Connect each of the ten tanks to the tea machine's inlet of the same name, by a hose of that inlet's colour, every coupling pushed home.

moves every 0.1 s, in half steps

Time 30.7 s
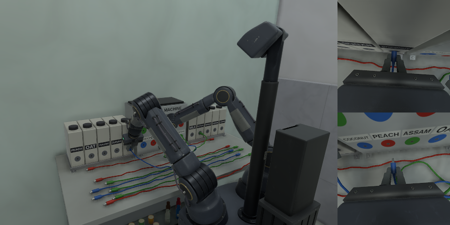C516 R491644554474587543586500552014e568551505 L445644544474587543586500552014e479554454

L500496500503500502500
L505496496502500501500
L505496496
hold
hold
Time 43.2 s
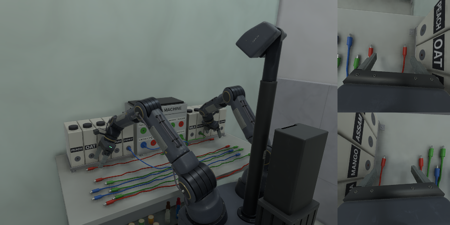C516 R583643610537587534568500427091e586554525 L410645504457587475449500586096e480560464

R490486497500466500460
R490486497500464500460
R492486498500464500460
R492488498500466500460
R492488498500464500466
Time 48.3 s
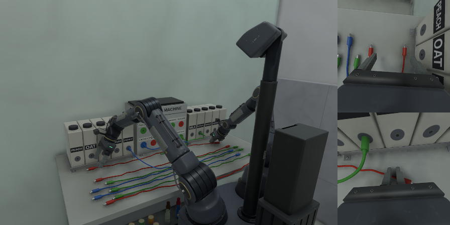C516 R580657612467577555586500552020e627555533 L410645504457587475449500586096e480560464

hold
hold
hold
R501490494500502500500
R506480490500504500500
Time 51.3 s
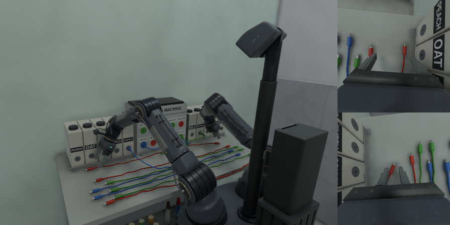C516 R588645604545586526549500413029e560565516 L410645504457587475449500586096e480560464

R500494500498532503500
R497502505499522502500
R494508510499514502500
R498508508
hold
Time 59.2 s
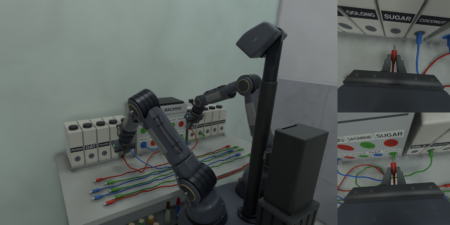C516 R533620580474587543586500552015e592537499 L437644522474587543586500552014e479548438

R478500533 L479498534
R477500538 L478498536
R482498529 L484498530502500501500
R487498522 L488498523
R490498517 L491496518
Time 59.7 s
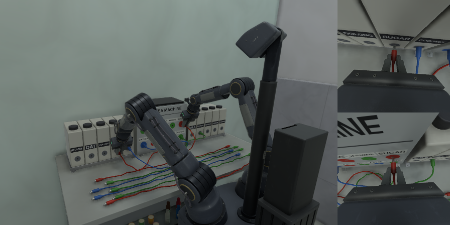C516 R527620589474587542585500553015e587541505 L432644531474586543586500552014e475553444

R491498518 L490496517
R488498523503500502500 L487496522503500502500e487516511
R485498528505500503500 L483496527
R483496532507500504500 L480496533507500504500
R479496539509500505500 L476494539508500507500
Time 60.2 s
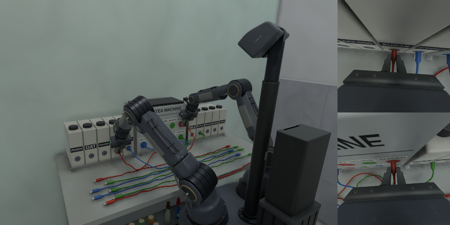C516 R526620591474587542585500553015e584543508 L430644534475587542586500552014e473557446

R481496535 L479494534
R481494531 L480492533
R489496519507500504500 L488494521509500505500
R496496507 L495494509505500503500
R500498500505500503500 L499496502
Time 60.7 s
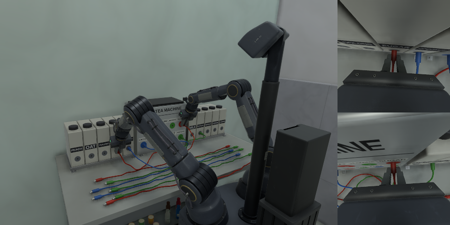C516 R526620592475587542585500553014e584543508 L430644534475587542586500552014e473556446

R503498495503500502500 L502496497503500502500
R505498496 L504496498
R505498496
hold
hold
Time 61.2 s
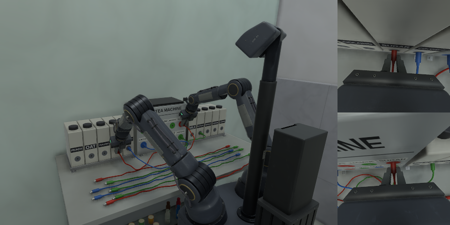C516 R526620592474586543585500553014e585542507 L430644534474587543586500552014e473555445

R503498495
R503498495500500500510 L502496497502500501510
hold
hold
hold
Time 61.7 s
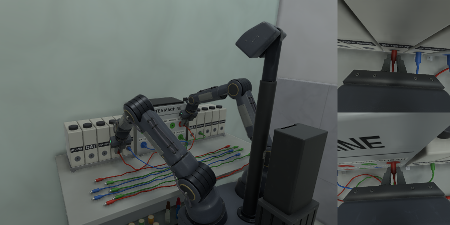C516 R526620592474586543585500553014e585542507 L430644534474586543586500552023e474555445

hold
hold
R504496498 L503498499
R507486492 L505490496
R515470483 L508478491
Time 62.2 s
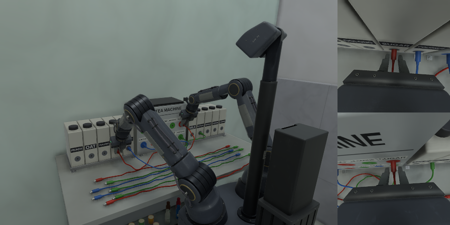C516 R526619591474586543585500553024e586541506 L431643533474586543586500552024e474554444

R534452471 L511460481
R553444466 L514448476
R577458474499510502500 L517444468500492500500
R589486488497520501500 L517452464500482500500
R583502498498530499500e518488474 L516464463498474499500
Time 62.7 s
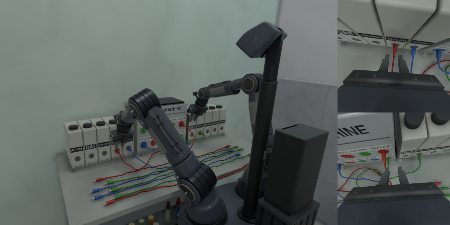C516 R542609585476587544589501547024e600535498 L434631526471586542582500557024e481547437

R569508502501534498500e495494474 L510474464500468500500
R557510502500536500500 L506482466500466500500
R556510504500538500500 L509486466500468500500
R559510503500538500500 L510488464500468500500
R557510502500536500500 L510490464500468500500
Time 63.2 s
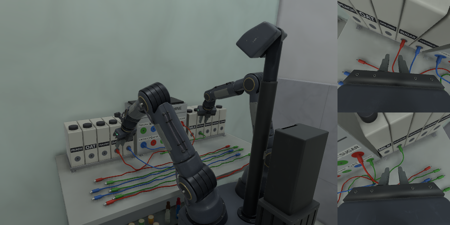C516 R559612586492587549599500514024e598533492 L436626517460586531561500579024e489541434

R558510500501536498500 L510494464500468500500
R558510500501536498500 L509498461498468499500
R557510502500536500500 L509498461500466500500
R557510502500538500500 L509498461500466500500
R557510499500538500500 L511498462500468500500
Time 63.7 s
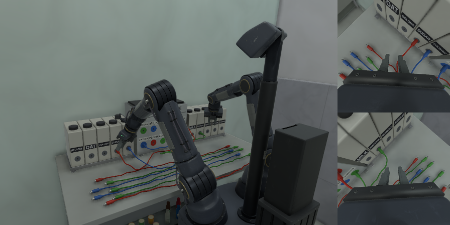C516 R574615586510586549598500480024e593534489 L438625507453586518534500594024e494538432

R558510497500536500500 L510502460500468500500
R559510498500536500500 L509502461500468500500
R558510500500536500500 L509504461498468499500
R556512501500538500500 L509506461498466499500
R554514500500536500500 L508508463500468500500
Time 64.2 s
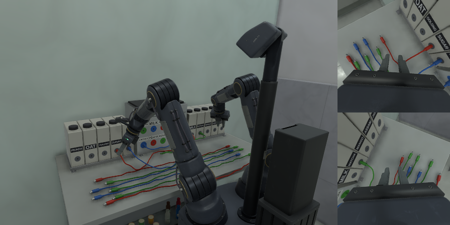C516 R589618586526587543585500447024e586536490 L441627496450587502504500600024e496537432

R554518500500536500500 L506512464500468500500
R552524499498536499500 L506514464500468500500
R548528498500536500500 L505518468500468500500
R548534498500538500500 L502524469500466500500
R545542499500538500500 L499532471500466500500
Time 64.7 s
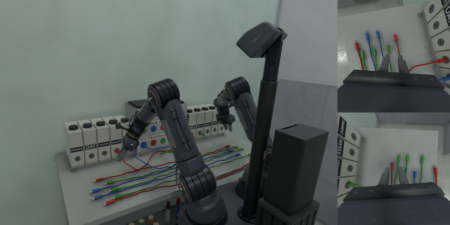C516 R603625586539587531562500421024e578542497 L442631487452586487474500596024e496538435

R540550503500534500500 L497536475500470500500
R536566506500524500500 L492546479500478500500e481516528
R533578508500514500500 L489550484500488500500
R523564505 L490542489
R515542502 L494528494500498500500
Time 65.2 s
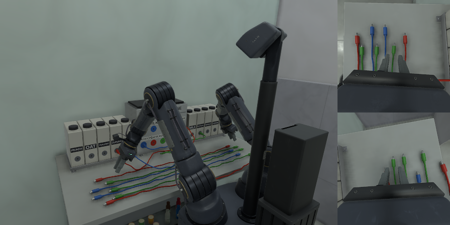C516 R612643588545587522545500411024e572551510 L439643483455586479457500590024e492541442

R507522500 L498514496
hold
hold
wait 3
R498498499
hold
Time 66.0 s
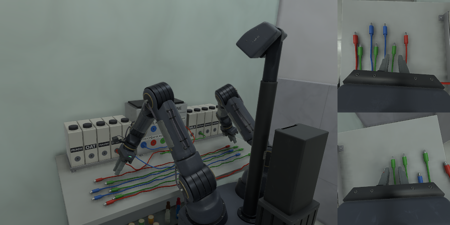C516 R612646589545587523546500411024e572552511 L439645482455587478457500590024e492542443

L501498498
R501498498
hold
R503500499 L501500498
R508512502 L493512496500502500500
R515528507 L485528491
R522542511 L477544488500502500500
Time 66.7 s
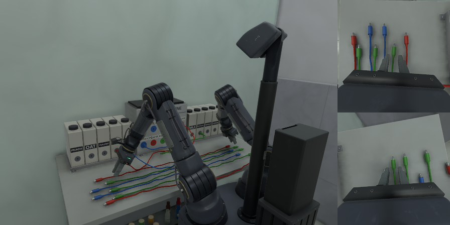C516 R613649589545587523546500411024e572553513 L437648482455587479457500591024e490543445

R523546512 L475548487
R518540509 L481540489
R514528504 L488528493
R509514501 L495514497
hold
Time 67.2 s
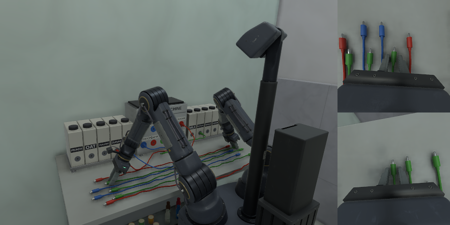C516 R618658592545587522545500411024e572558520 L432658480455586479458500591024e487547450

hold
R500500500500500500476 L501500498500500500476
hold
hold
hold
hold
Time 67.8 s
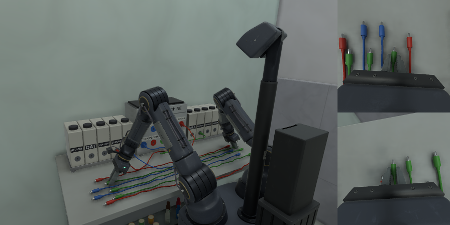C516 R617658592544587523546500411014e572558520 L432658480455587479458500591014e487547450

hold
R502498497 L501496498
R501494498 L503482499
R501486503 L507462504
R500474504 L513434510
R499466506 L515412514500502500500
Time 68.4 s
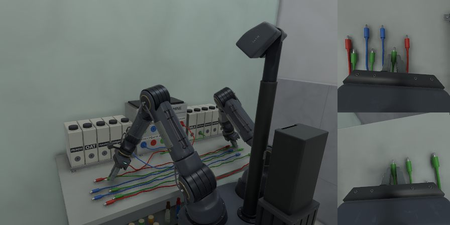C516 R617655592545587523546500411014e573557519 L433650481454587479458500591014e489544445

R498462508500494500500 L517396518500506500500
R497462510500486500500 L516394519500512500500
R497462510500474500500 L516400519500522500500
R495466509500466500500 L515412518500530500500
R495470509502462501500 L521422524500534500500
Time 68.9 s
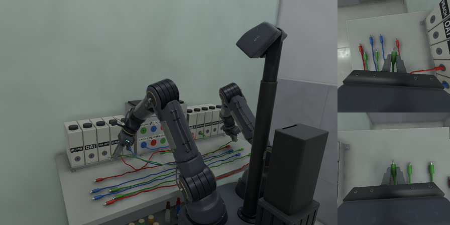C516 R616645595540587530560500420014e579550515 L438624486452587487473500596014e496537431

R495472509502462501500 L528432531500534500500
R495472509500462500500 L537446539500532500500
R495472509500462500500 L547458547500534500500
R495472509500464500500 L552474550500534500500
R495472509500464500500 L558486551500532500500
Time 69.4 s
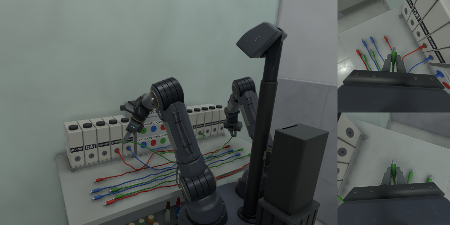C516 R614638598527587542584500446014e592541510 L448611497450587502505500600014e500535425

R494472510500462500500 L561496553500534500500
R492472509500462500500 L560500555500534500500
R491472511500462500500 L560502555502534501500
R493472512502462501500 L560502555500534500500
R492476514502462501500 L561502553500532500500
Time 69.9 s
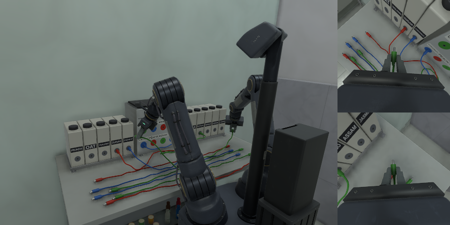C516 R612631601510587549598500479014e610537507 L464610513453586518536501593014e500535428

R488478516500462500500 L561502553501532498500
R489484519500464500500 L561502553501534498500
R488490521500462500500 L561502553500534500500
R487498522500462500500 L561502553502534501500
R487506522500462500500 L561502553500534500500
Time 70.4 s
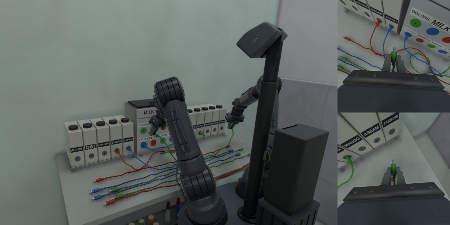C516 R609628607493587549599500515014e621538510 L481611528461586531563500578014e501536435

R486512520500460500500 L561502553500534500500
R486514520500460500500 L563502554501534498500
R486516520502464501500 L569502556501532498500
R486520520502468501500 L574506563500530500500
R486524520500478500500 L571524568502520501500e506520571
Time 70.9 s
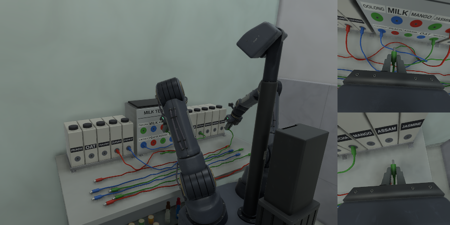C516 R605632613476586544588500547014e626543518 L499613544472587541583501555014e502538446

R486526520500488500500 L556546569e510528581
R485526521 L529570557501502498500e512532577
R488528521 L504588544
R487526518 L487596534
R488524516 L483590527
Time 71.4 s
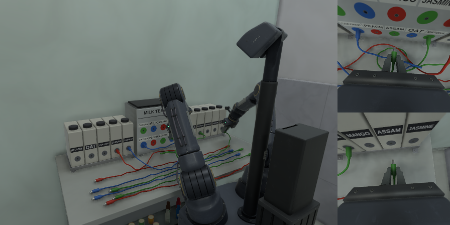C516 R601641619474587543586500552014e624549527 L506633559474587542585500552014e504546466

R493518512 L486568520
R494512506 L489544510
R497504501 L495520501
hold
hold
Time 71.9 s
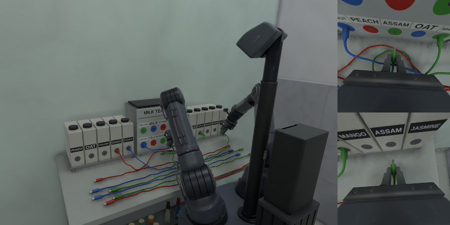C516 R600644621474586543586500551014e623551529 L504644562474587543585500552014e505551472

hold
hold
hold
R499496497 L497498498
hold
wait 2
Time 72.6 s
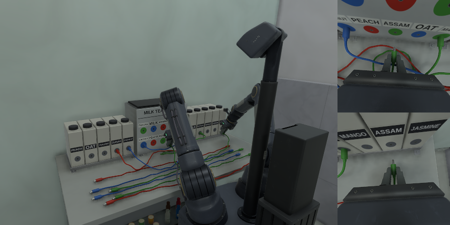C516 R600644621474586543586500551014e623551529 L503644562474587543585500552014e505551472

R489498510 L490500508
R479496523 L482500522
R474498531498498499500 L476502532
R475498534 L477500535
R480498530 L481498528
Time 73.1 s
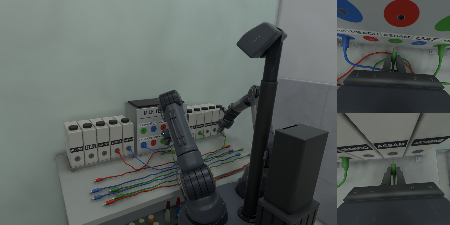C516 R595644628474587542585500552014e619555534 L499644569474587542585500552014e503555476

R485496521 L486498520
R488496516 L488496516
R488496516 L488498516502500501500
R484496518503500502500 L483498520503500502500
R482496526 L482498526505500503500
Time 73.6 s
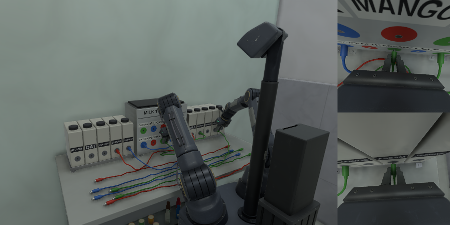C516 R593644632474587542585500552014e617559538 L496644574474587542586500552014e502559479

R479494532508500502500 L480496530507500504500
R476494537510500503500 L475496538
R479492532 L479494532
R480492530 L480494530510500503500
R487492518508500502500 L486494520510500503500
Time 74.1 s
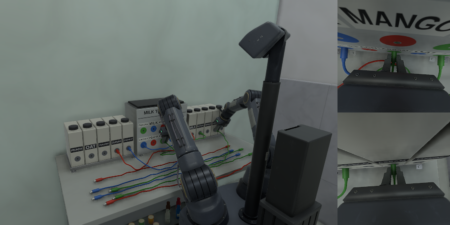C516 R592644633474587541585501552014e615561539 L496644575474587541585501552014e501561481

R493494508506500501500 L493496508506500501500
R498496499 L498498499
R500496493503500502500 L500498493504500500500
L500498493
R499496495
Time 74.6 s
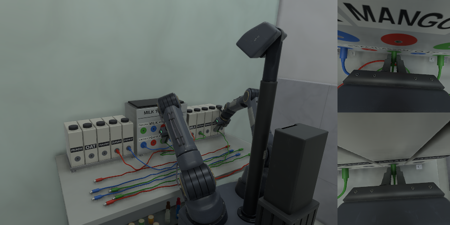C516 R592644633474587542585500552014e616559538 L496644575474587543586500552014e501558479

hold
hold
R499496495500500500510 L500498493499500502510
L500498493
hold
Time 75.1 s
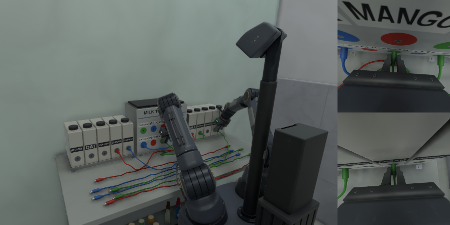C516 R592644633474587543586500552014e616558537 L495644574474587543586500552022e502558479

hold
hold
hold
R502496497 L502492497
R503490495 L504476493
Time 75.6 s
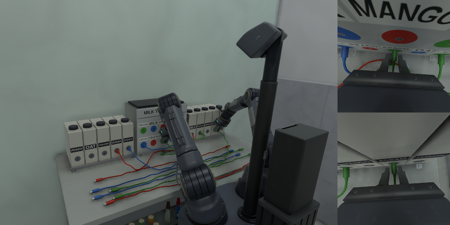C516 R592644633474587542586500552024e617558537 L496643574474586543586501552024e502558478

R504478489 L506450487e491484480
R507466485 L509424482
R510460480 L510406476
R509460477 L511398474
R508458475500506500500 L498402464501494498500
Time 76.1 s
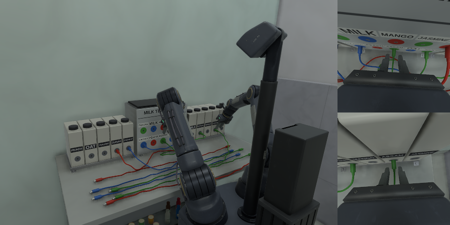C516 R594635629474587542586500552024e619553532 L498623569473586543586501552024e502550469

R508462472500516500500 L478416447501484498500
R507466469500524500500 L458440435500474500500
R505472468500530500500 L444472434500468500500
R503478467500534500500 L437492434500464500500
R502484466500536500500 L435500433500462500500
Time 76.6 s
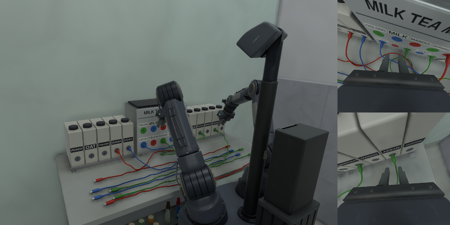C516 R596627621484587547595500531024e615545522 L487610553464586536571500571024e501542456

R500488465500534500500e461480465 L437502434498462499500
R499492462500534500500e457482467 L437502434498462499500
R498494461501536498500e457484467 L437502434500462500500
R499496462501536498500e456488471 L439502435500464500500
R498498461498536499500e454492472 L439502435499464502500
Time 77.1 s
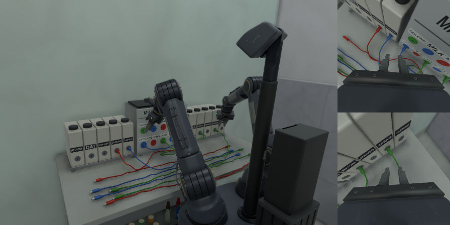C516 R596626612501586550600500498024e605540512 L470611536455587521542500591024e500539448

R497498463498534499500e453496474 L440502436499464502500
R498500464500534500500e451498473 L440502436500464500500
R499500462500534500500 L440502433500464500500
R499502460500536500500 L440502433500462500500
R499504462500536500500 L441502434500462500500
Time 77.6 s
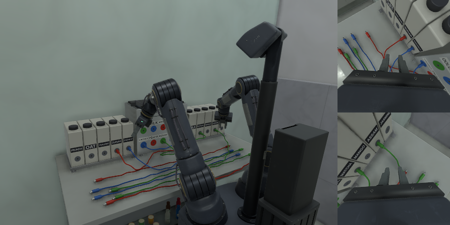C516 R595626602517587547594500466024e592539505 L453612519450587504508500600024e499538442

R499508462500536500500 L441502434500464500500
R500510461500536500500 L443502435500464500500
R502512462500536500500 L441504434500462500500
R503518467500534500500 L444512438500464500500
R505524473500534500500 L446524439499464502500
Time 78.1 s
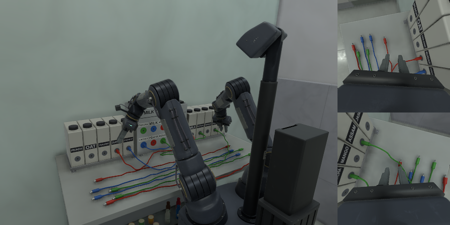C516 R595629592531587539578500437024e579542500 L438614502452587487474500597024e496539440

R507530476500536500500 L449538441499462502500
R510536483500530500500 L456558453500468500500
R513542489500524500500 L463580461500474500500e469524528
R514544497500516500500 L471592471500482500500
R512540503500508500500 L480592483
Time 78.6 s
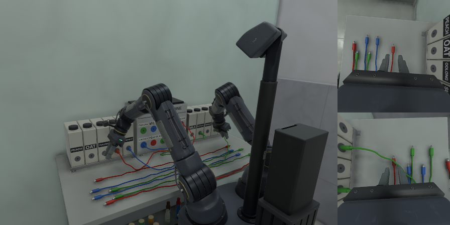C516 R598640588541586530559500419024e569549503 L426632489457587474449500586024e489544447

R510532503 L487578490
R508524502 L492554493
R506514501 L497532493
hold
hold
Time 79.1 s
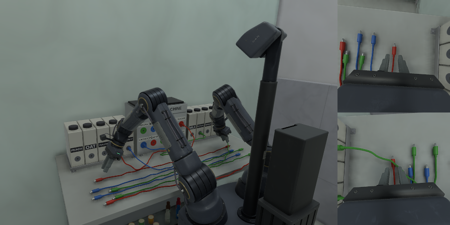C516 R600646589541586529558500419024e568552507 L423645488457587474448500586024e486548452

L502496501
L502498501
hold
hold
R503500499 L504498500
hold
